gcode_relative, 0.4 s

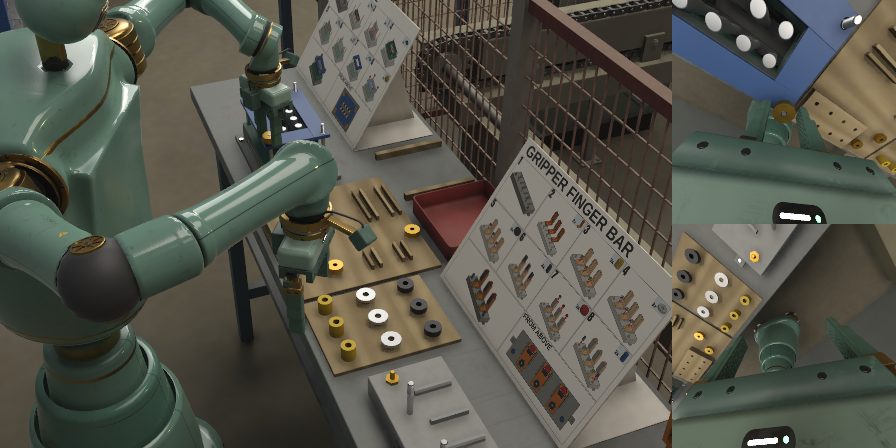R 471 -246 220, 0 -1 -100, -17 -98 1, 110. L 321 331 120, 1 -1 -100, 71 -70 1, 37. Base. Camera 607 -1144 1041, -8 79 -61, 100 9 -2

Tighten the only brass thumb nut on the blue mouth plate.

T2 G91 G1 X0.0 Y-0.6 Z-0.2 A0.8 B-0.3 C-49.4 S20.0
